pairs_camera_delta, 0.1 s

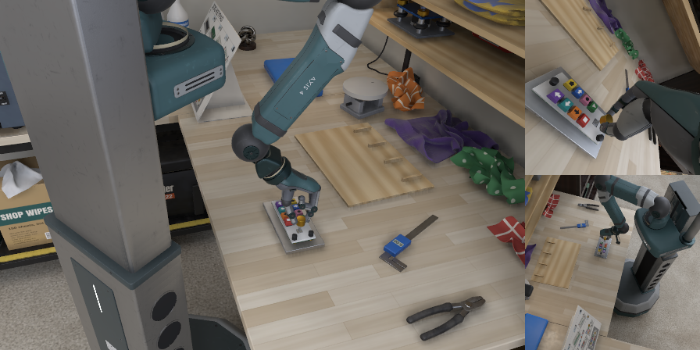R 88 98 1047, 3 89 45, 96 -15 22, 7, tips 16 31 124, 16 60 126, 6 45 63. Base. Camera 761, 2 -81 -59

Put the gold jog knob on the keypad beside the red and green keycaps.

position x=-1 y=+2 z=+3 rotation rx=+0.0 ry=-0.2 rz=-0.1 grip=-7 thumb thumb_x=+2 thumb_y=+16 thumb_z=-5 index index_x=+2 index_y=-15 index_z=-6 middle middle_x=+0 middle_y=+0 middle_z=+1 | base forward=+0 left=+0 turn_left=+0.0
